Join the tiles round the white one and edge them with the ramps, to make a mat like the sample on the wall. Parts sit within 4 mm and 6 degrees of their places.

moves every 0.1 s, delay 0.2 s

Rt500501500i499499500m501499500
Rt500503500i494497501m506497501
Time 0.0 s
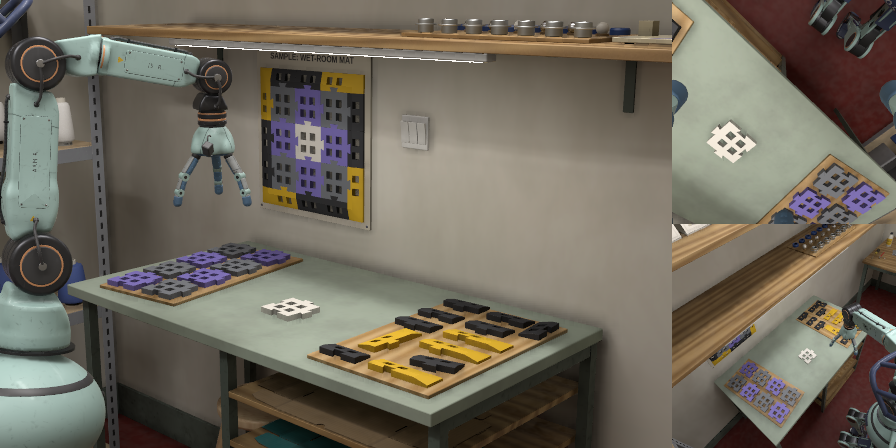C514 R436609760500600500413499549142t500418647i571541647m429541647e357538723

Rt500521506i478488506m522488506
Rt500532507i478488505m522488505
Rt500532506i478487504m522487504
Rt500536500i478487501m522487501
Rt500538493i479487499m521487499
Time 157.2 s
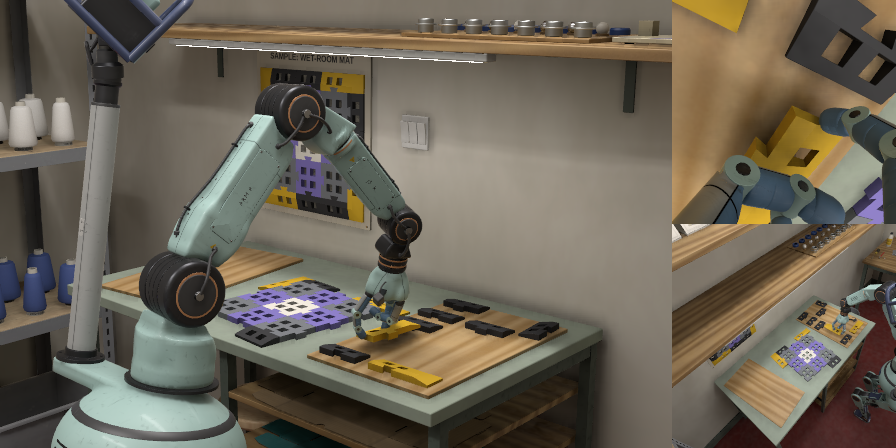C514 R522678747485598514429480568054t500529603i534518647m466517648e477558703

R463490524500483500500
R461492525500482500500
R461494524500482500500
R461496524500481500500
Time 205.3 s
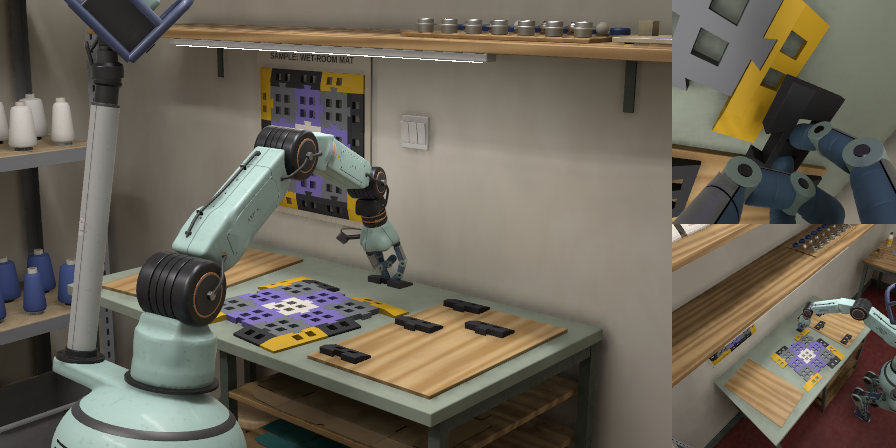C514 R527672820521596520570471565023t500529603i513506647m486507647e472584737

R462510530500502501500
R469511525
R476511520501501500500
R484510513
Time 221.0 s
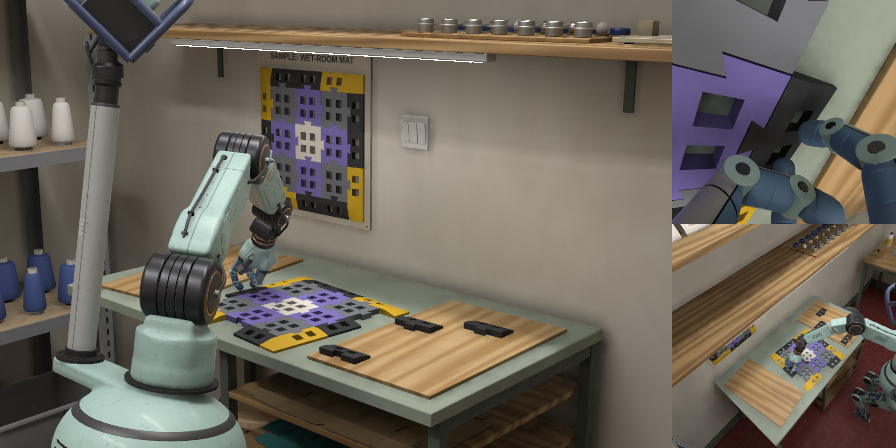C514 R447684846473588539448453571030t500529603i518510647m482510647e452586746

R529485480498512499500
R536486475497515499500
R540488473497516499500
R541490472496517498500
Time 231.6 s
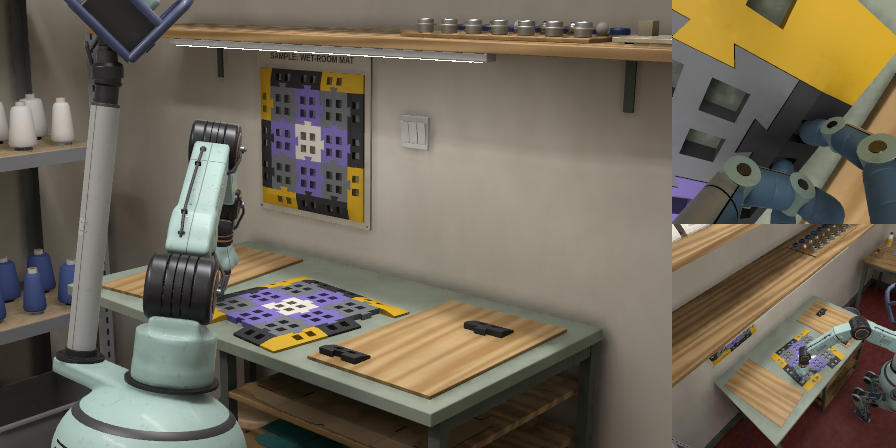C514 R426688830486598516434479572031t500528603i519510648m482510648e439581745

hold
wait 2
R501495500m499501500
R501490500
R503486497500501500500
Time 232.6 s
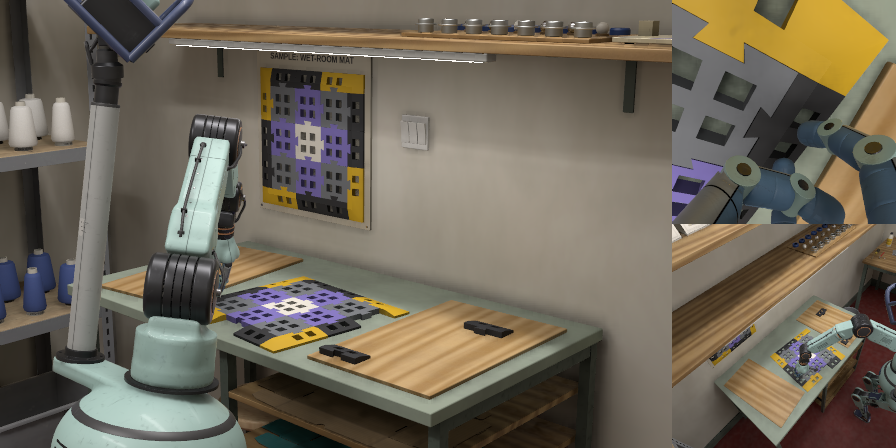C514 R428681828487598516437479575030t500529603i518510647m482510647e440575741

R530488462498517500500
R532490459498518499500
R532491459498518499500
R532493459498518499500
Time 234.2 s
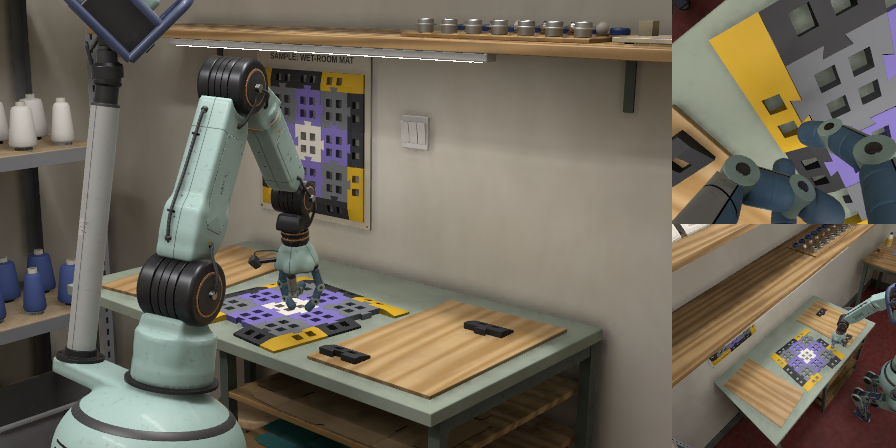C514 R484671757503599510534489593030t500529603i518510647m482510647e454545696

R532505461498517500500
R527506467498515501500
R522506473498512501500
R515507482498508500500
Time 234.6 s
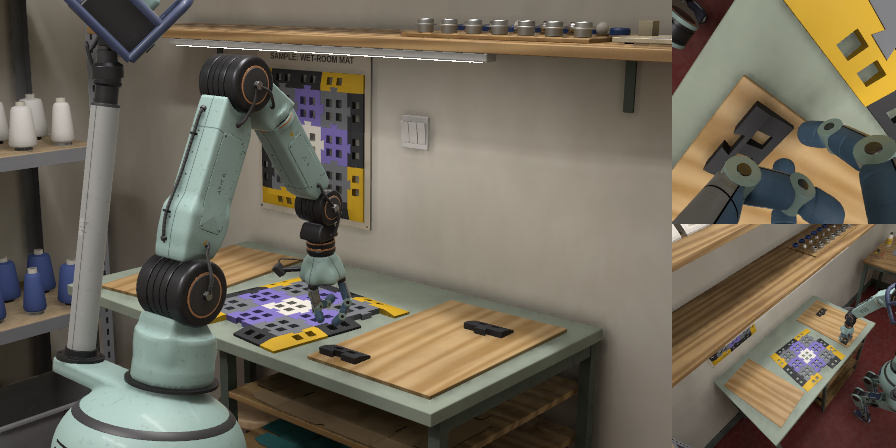C514 R498673740504600507558491581030t500529603i518510647m482510647e457545692

R509506489499505499500
R504503495
R501501499500501500500
hold
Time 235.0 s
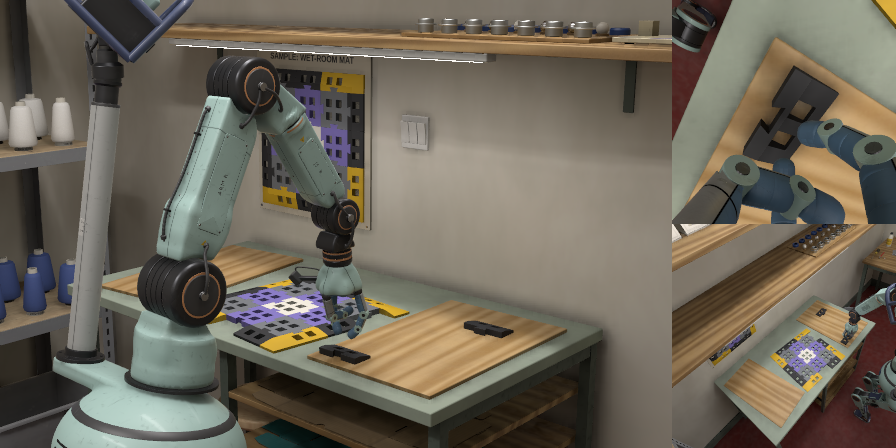C514 R504676732505600506566493574030t500528603i518510647m482510647e459545692

hold
R500506501
R500511501499501500500
R501512501
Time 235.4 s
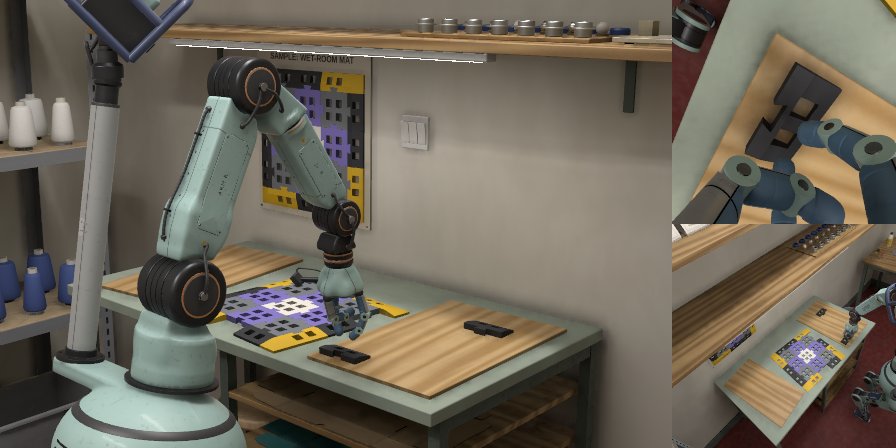C514 R504676732504600506567493574030t500529603i518510647m482510647e460546693

R501511501
R500510501
R499510501
R499509500
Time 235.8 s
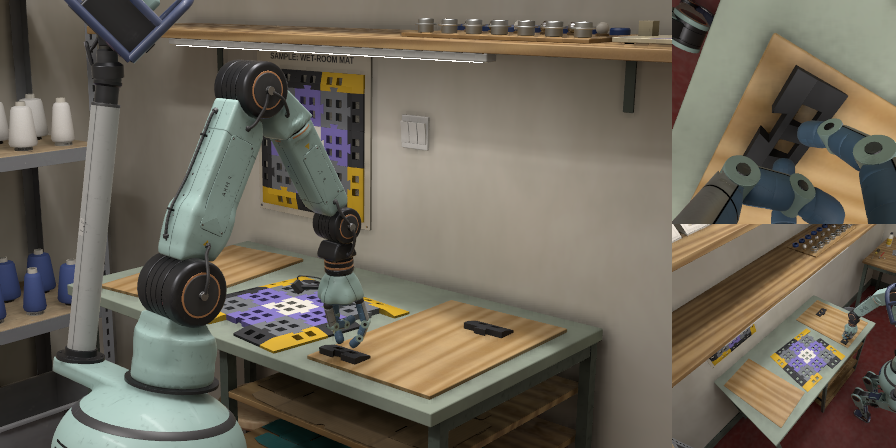C514 R504681733504600505568494573030t500528603i518510647m482510647e463548696

R500508500
hold
hold
hold
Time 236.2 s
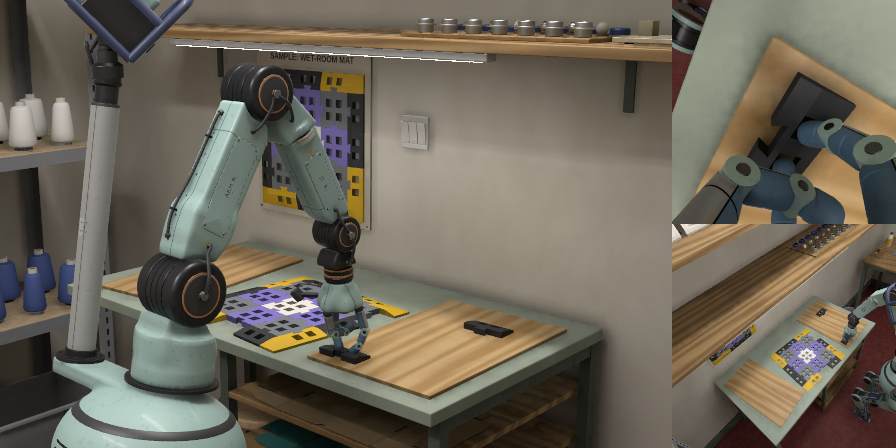C514 R504685733504600505568494573030t500529603i518510647m482510647e465549698

Ri494497500m506496500
hold
hold
Ri496498499m505498499
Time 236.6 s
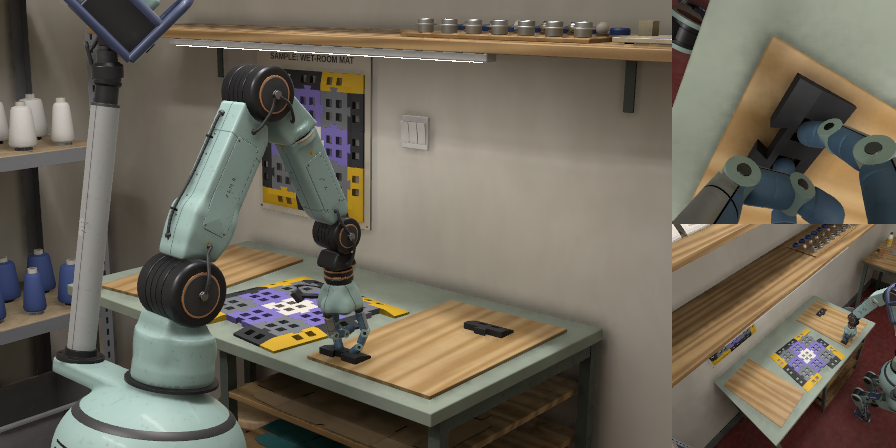C514 R504685733504600505568494573027t500528603i516509647m484509647e465549698

Ri494497498m507498498
Ri492497496m509498496
Ri489497495m511498495
Ri488498494m512499494
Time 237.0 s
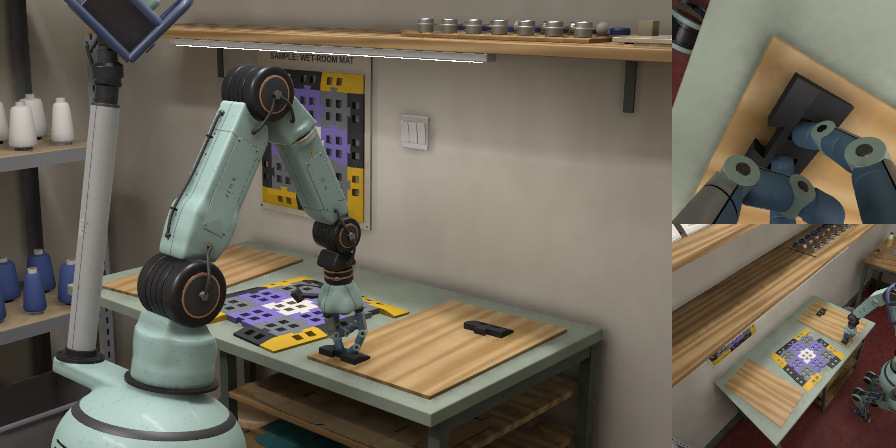C514 R504685733504600505568494573024t500529603i514507648m486507648e464549698

Ri486498493m513499494
hold
hold
hold
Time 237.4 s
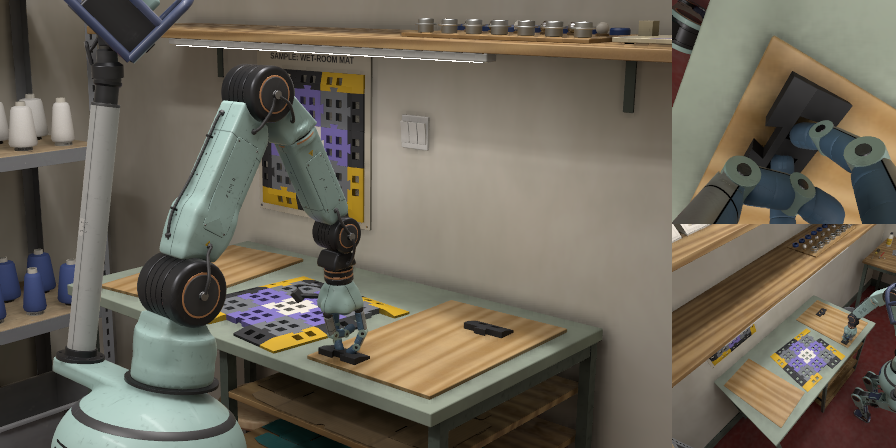C514 R504685733504600505568494573023t500529603i513506647m487506647e465549698

R500495500
R500489500500501500500
R500484502
R501483506500503500500
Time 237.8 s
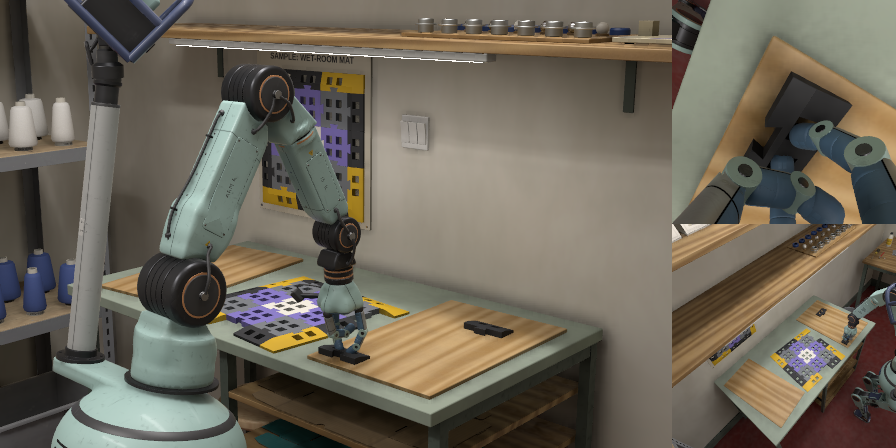C514 R504683733504600505568494573022t500528603i513506647m487506647e463548697

R504484514500510500500
R505486521500518500500
R507488529500524500500
R508490535500527500500
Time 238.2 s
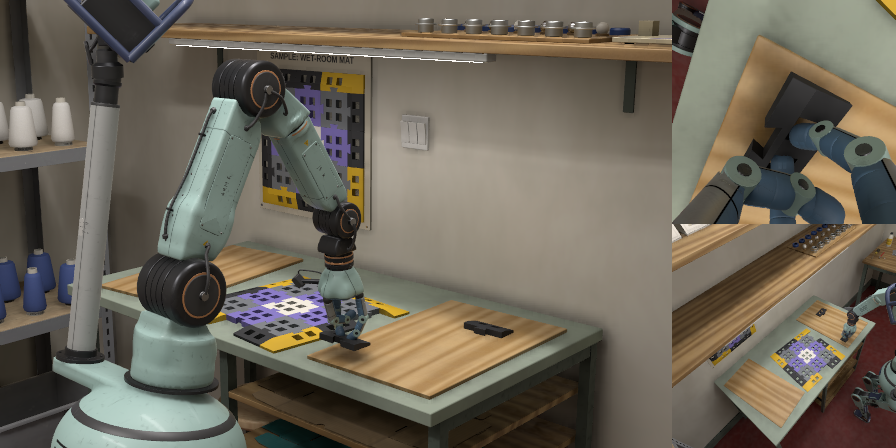C514 R505676737505600504575494565023t500529603i513506647m487506647e461547696

R508492537500528501500
R509494538500529501500
R509497539501529500500
R509499540501529500500
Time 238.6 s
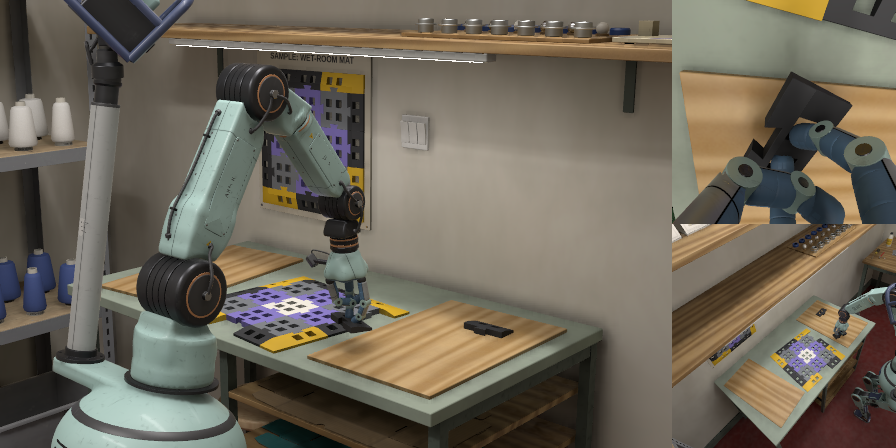C514 R508672752505600501595494530022t500528603i513506647m487506647e464551703

R509500539501529500500
R508502538500528500500
R508504538500529500500
R509506538501529500500
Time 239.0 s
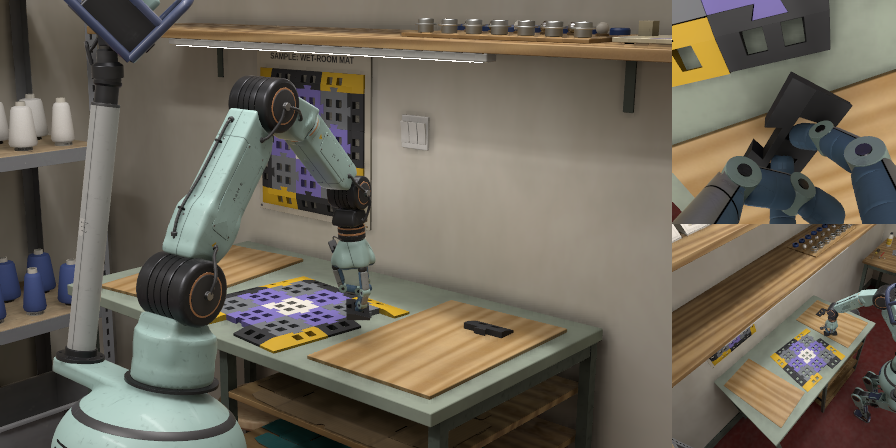C514 R512672770505600499599495486023t500529603i513506647m487506647e468559714

R509508538501529500500
R508509536501527500500
R507510530501524500500
R505511523501519500500
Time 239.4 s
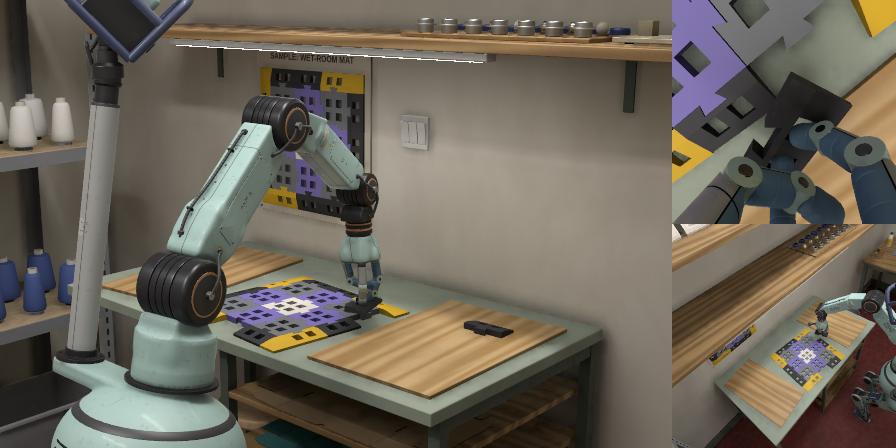C514 R516675786504600496584495446022t500528603i513506647m487506647e472571726

R503510515501513500500
R502508508501509499500
R501504503
hold
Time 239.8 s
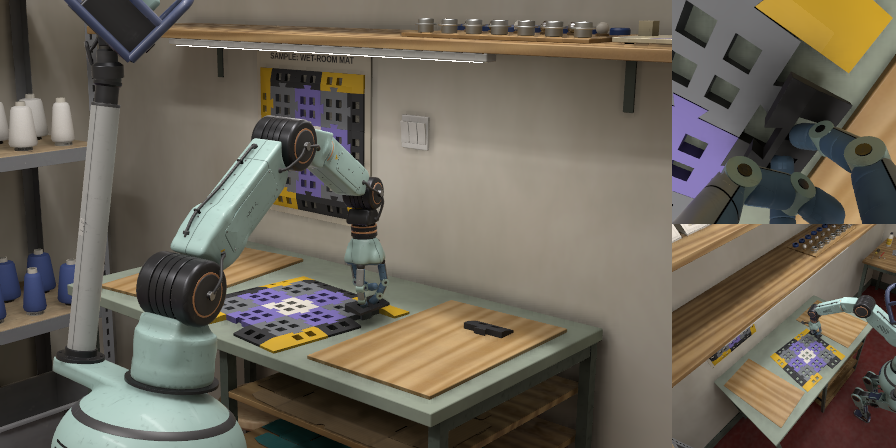C514 R518679795503600496567495426023t500529603i513506647m487506647e474578731

hold
hold
R503503504499501500500
R505506507497503500500
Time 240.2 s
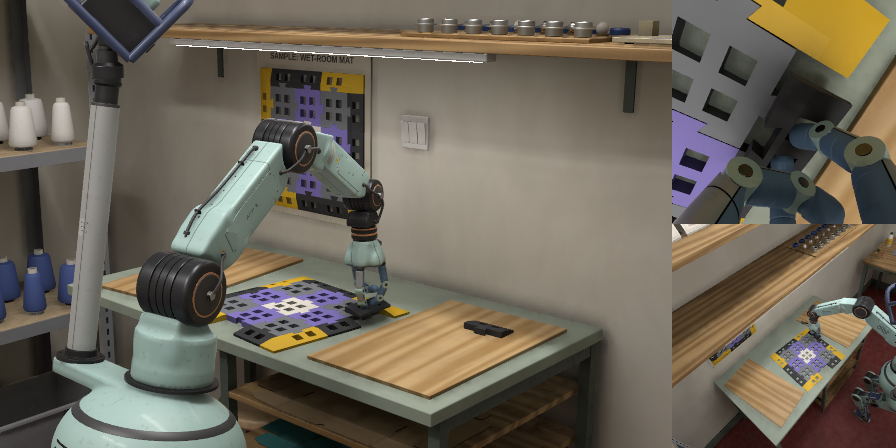C514 R518680795503600496565495424022t500528603i513506647m487506647e474579731

R504506506497503499500
R503504503498501499500
R501504501
R501506500
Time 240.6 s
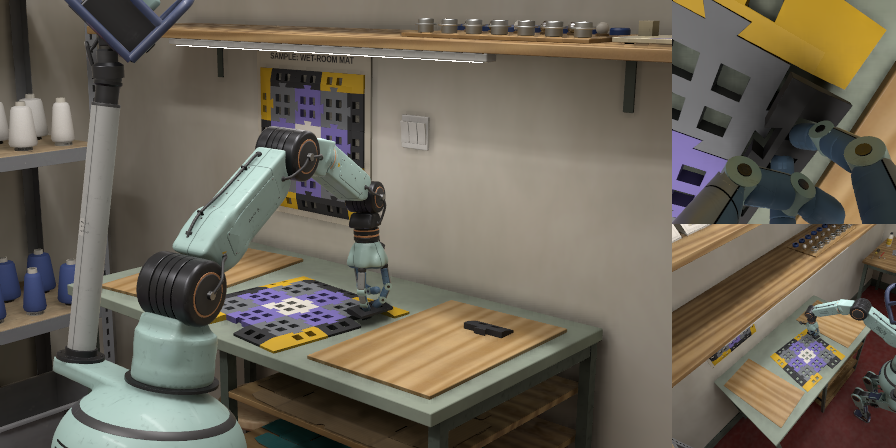C514 R520682798504600492563492423023t500529603i513506647m487506647e476584734

R500507500
R500507500
R500506500
R500506500
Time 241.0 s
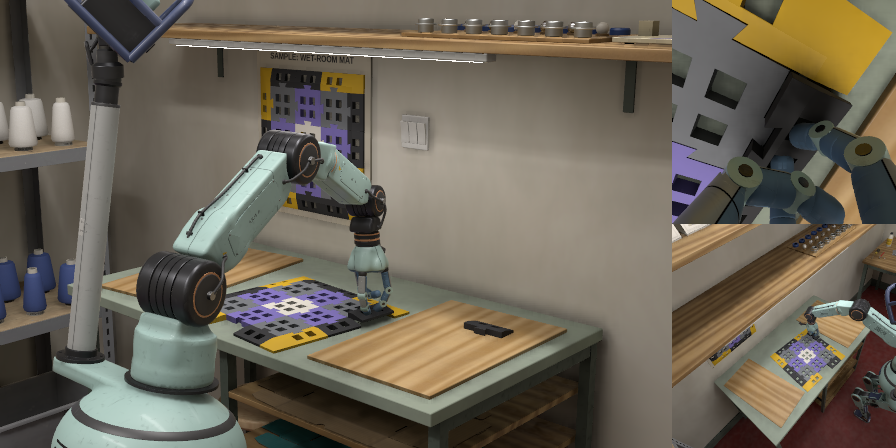C514 R520685798504600492563492423022t500528603i513506647m487506647e476585735

R500505500
R500503500
R500501500
hold
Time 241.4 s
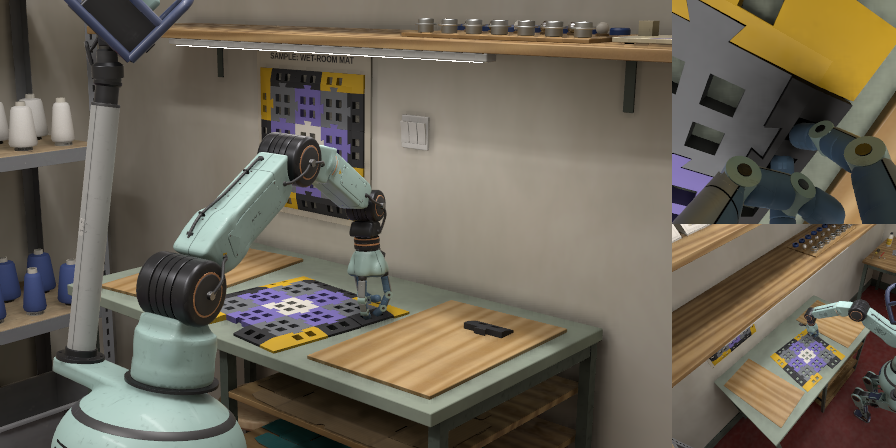C514 R520687798504600492563492423023t500529603i513506647m487506647e476586736

hold
hold
Ri506503500m494503500
Ri509505500m491505500
Ri508505499m492505499
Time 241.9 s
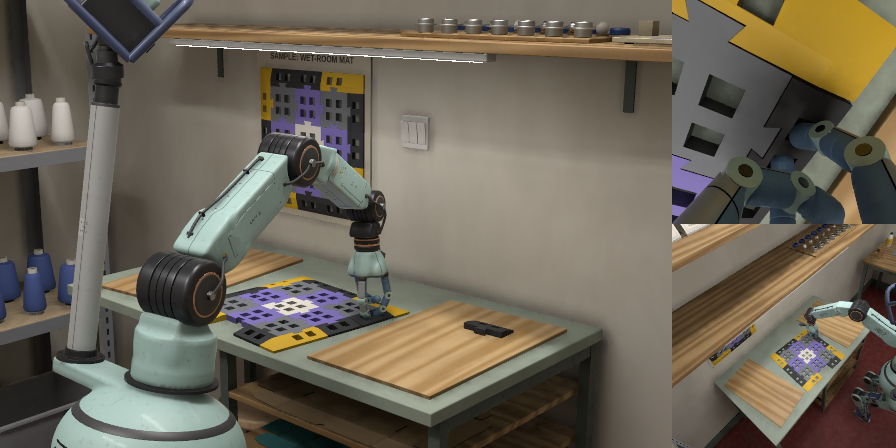C514 R520687798504600492563492423023t500529603i513506647m487506647e476586736

Ri506504500m494504500
Ri500501500m500501500
Ri497500501m502500501
Ri495499502m505498502
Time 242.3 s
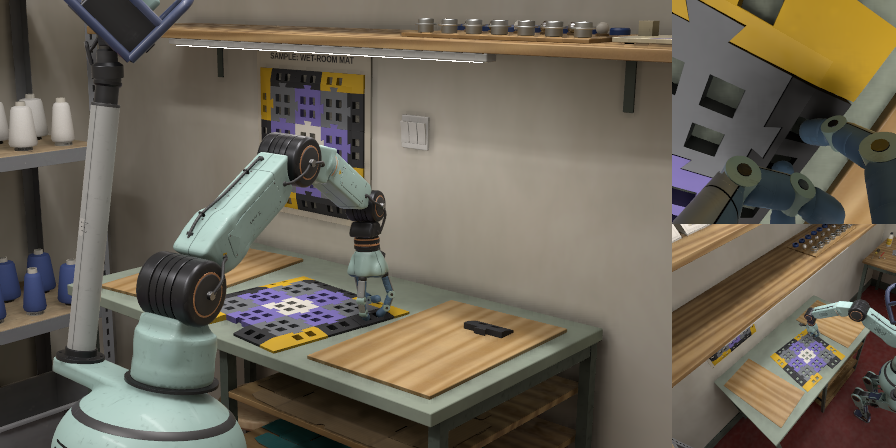C514 R520687798504600492563492423034t500529603i520510646m480511646e476586736

Ri497499501m503499501
Rm501499500
Ri500500499
Ri501500499
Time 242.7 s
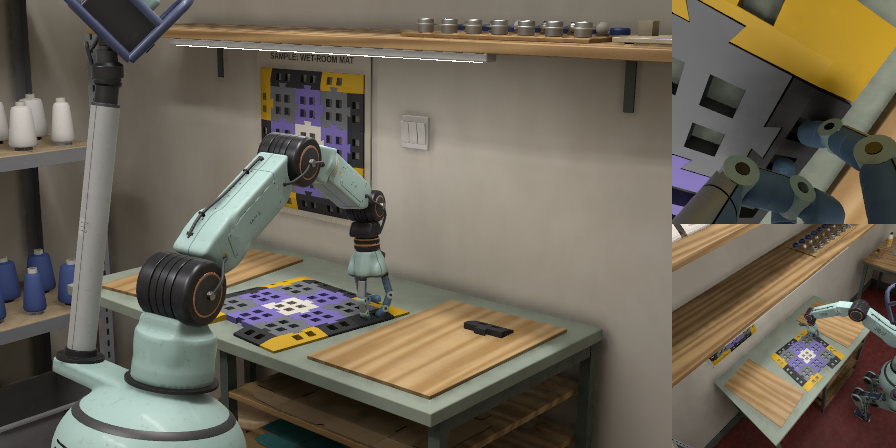C514 R520687798504600492563492423029t500528603i517510647m483510648e476586736

hold
Ri501501500
R500495500m500501499
R500490499
R502485498500499500500
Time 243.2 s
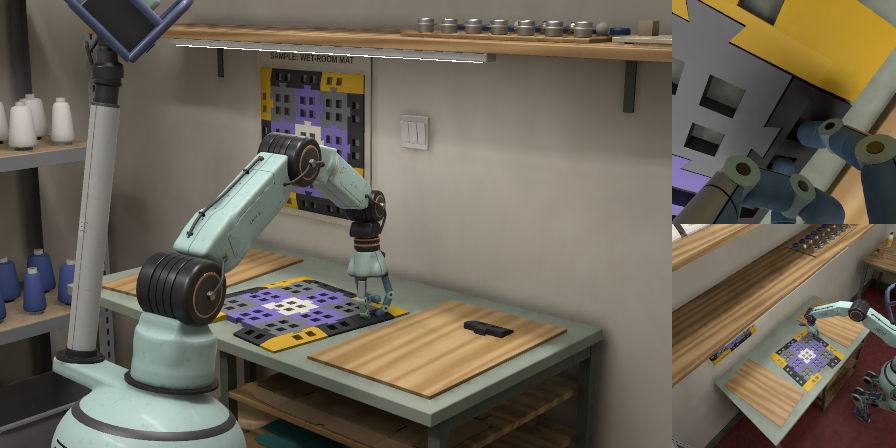C514 R520686798504600492563492423030t500529603i518510646m482510647e476586735

R506483497500496500500
R514483495499489500500
R522484492499482499500
R529485488499476498500
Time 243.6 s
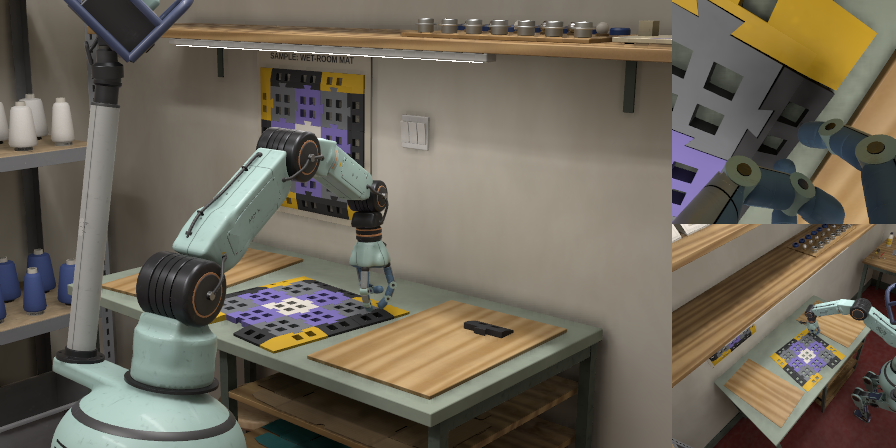C514 R523679796504600492569491428030t500529603i518510646m482511646e477583733

R535487485499473498500
R538490485499472498500
R539492484499471498500
R538494484499471497500
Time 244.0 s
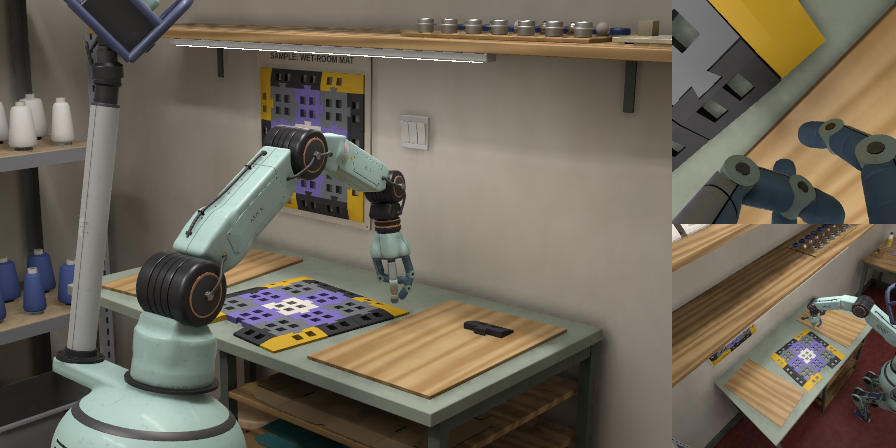C514 R538674790510599494591489460031t500529603i518510646m482511646e481582729

R539495484500471497500
R540497484500471498500
R540499483500471498500
R539501484501471497500
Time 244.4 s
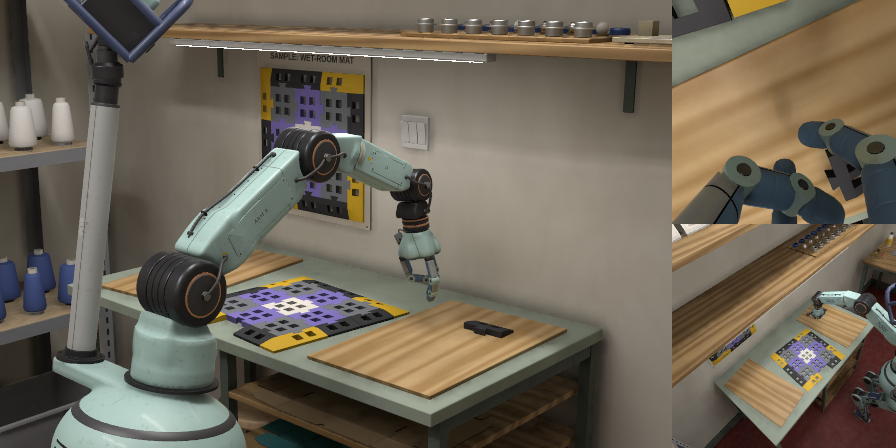C514 R555671783514599499599486503031t500529603i518510646m482511646e487583724

R539501484501471497500
R539503484501471498500
R538506484501472498500
R533507486501475498500
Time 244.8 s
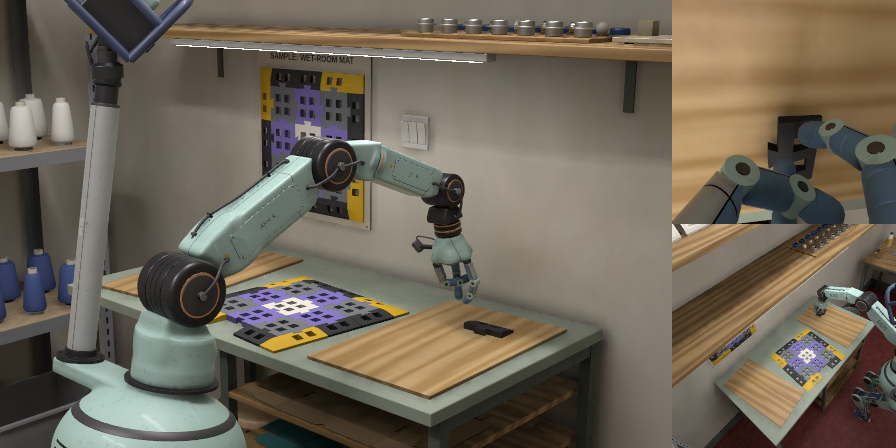C514 R572672776516598508588482544030t500528603i518510646m482511646e496588720

R525507490501480499500
R517507493501486499500
R510507496500492499500
R504504499500496499500
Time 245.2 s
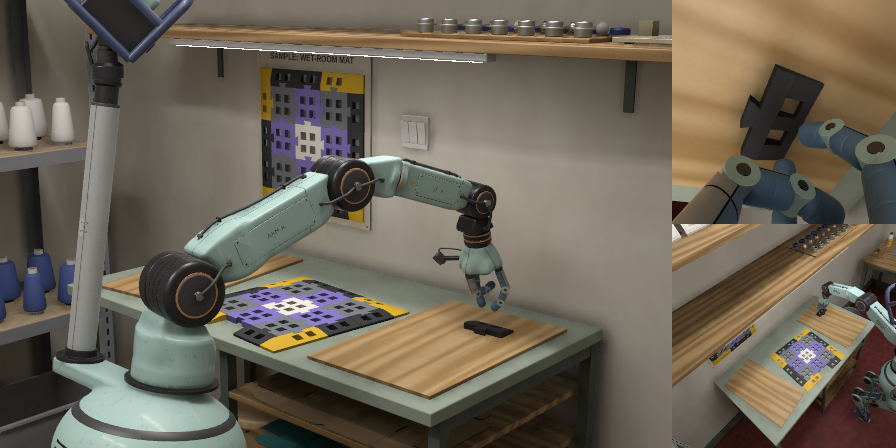C514 R584675771514598514570480569031t500529603i518510646m482511646e503596716

R501501500
hold
R500500500500500500500
hold
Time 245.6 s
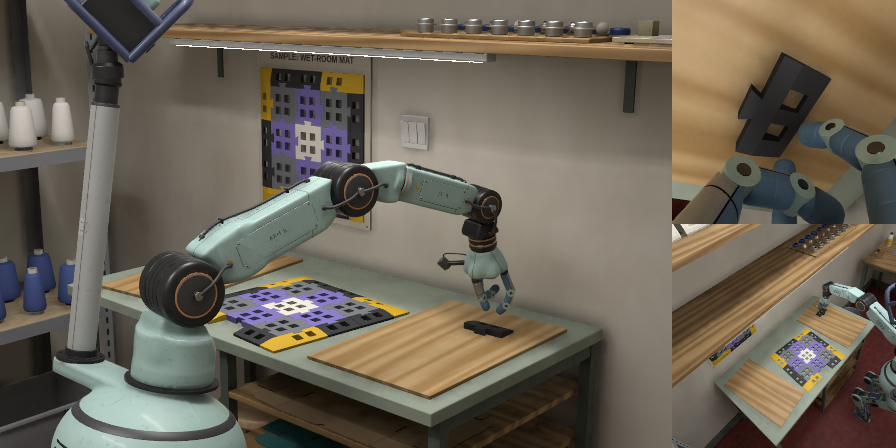C514 R585676771514598515567479571031t500529603i518510646m482511646e504597716

R499501500
R498506499
R497511499500499500500
R497513500500498500500
R497512500
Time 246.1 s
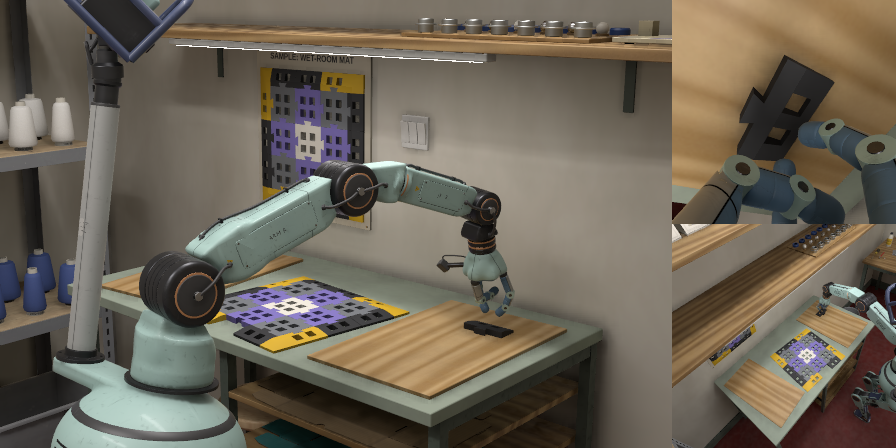C514 R584679771514598515567479572031t500529603i518510646m482511646e504597716

R498511500
R499511500
R500509500
R500507500
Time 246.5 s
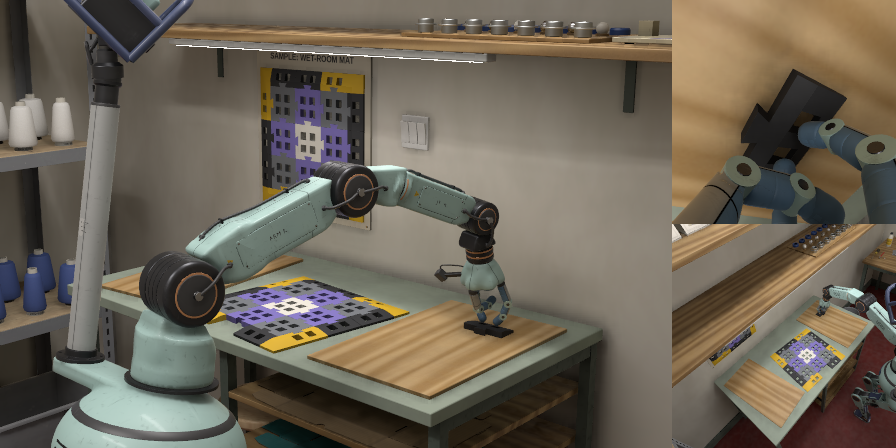C514 R584684771514598515566479572031t500529603i518510646m482511646e504598717

hold
R500501500
hold
hold
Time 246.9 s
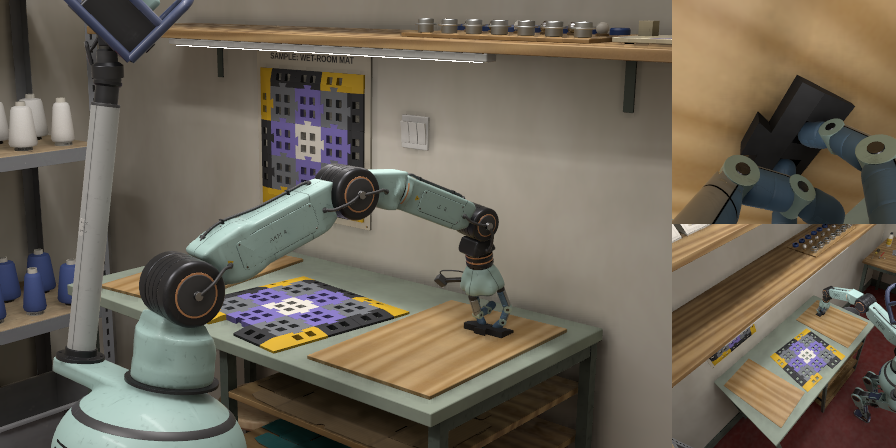C514 R583686771514598515566479572030t500528603i518510646m482511646e504599717

Ri494496500m506496500
hold
hold
Ri495498500m505497500
Ri493497499m507497499
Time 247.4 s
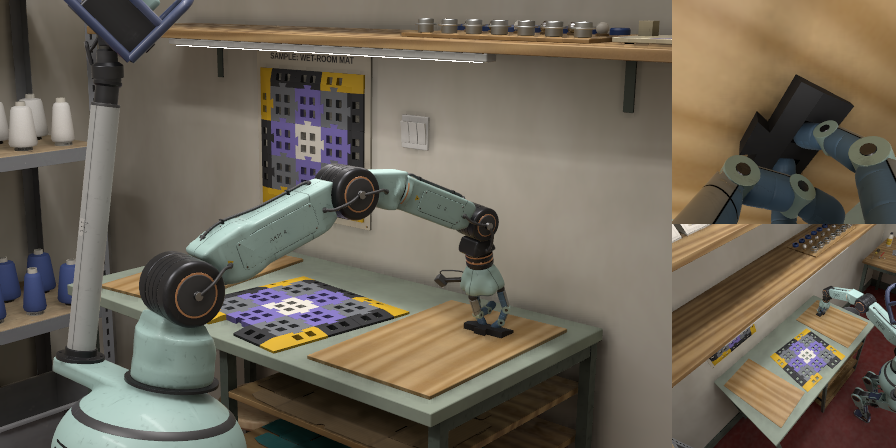C514 R584685771514598515566479572025t500529603i515508647m485508647e504598717

Ri491497498m509497499
Ri489497496m511497497
Ri487498494m512498495
Ri487499493m513499493
hold
